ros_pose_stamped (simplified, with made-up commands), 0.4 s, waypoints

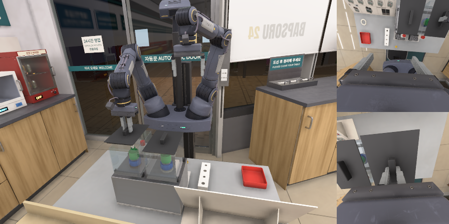R 561 -113 1088, 0 0 -100, -1 -100 0, 17. L 421 148 1310, 0 0 -100, 0 -100 0, 110. Base. Camera 1234 289 1460, -89 -27 -37, -26 96 -7
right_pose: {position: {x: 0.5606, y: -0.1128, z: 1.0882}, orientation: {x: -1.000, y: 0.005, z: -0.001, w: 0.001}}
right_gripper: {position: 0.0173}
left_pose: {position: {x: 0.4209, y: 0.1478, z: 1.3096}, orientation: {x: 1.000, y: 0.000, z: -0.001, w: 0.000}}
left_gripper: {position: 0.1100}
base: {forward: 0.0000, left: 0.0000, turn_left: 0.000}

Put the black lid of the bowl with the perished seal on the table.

right_pose: {position: {x: 0.6047, y: -0.2466, z: 1.0870}, orientation: {x: -0.996, y: 0.090, z: 0.000, w: 0.001}}
right_gripper: {position: 0.0001}
left_pose: {position: {x: 0.4210, y: 0.1475, z: 1.3096}, orientation: {x: 1.000, y: 0.000, z: -0.001, w: 0.000}}
base: {forward: -0.0002, left: 0.0001, turn_left: 0.000}
